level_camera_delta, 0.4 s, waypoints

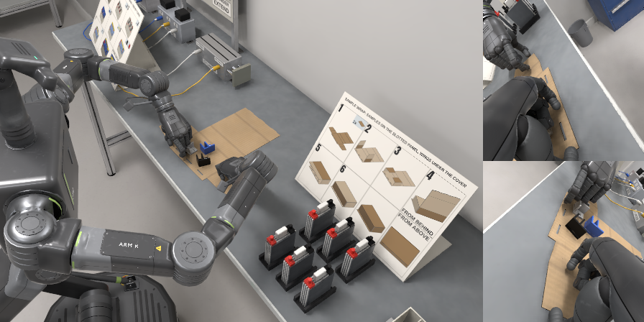R -39 1051 894, -6 100 8, -57 -10 81, 35, tips 15 12 111, 15 81 112, 6 44 74, -10 40 66, -22 39 59. L -209 1051 1044, 6 100 -8, -58 10 81, 35, tips 15 -12 111, 15 -81 112, 6 -43 74, -10 -41 66, -21 -40 59. Base. Camera 1055, 0 72 69, 100 0 0

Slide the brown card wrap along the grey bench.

R511500494501500500497t501504499i500500500m500500500r500500500l500500500 L492474515500500499495t499495499i500500500m500499500r500500499l500500500 B500501500
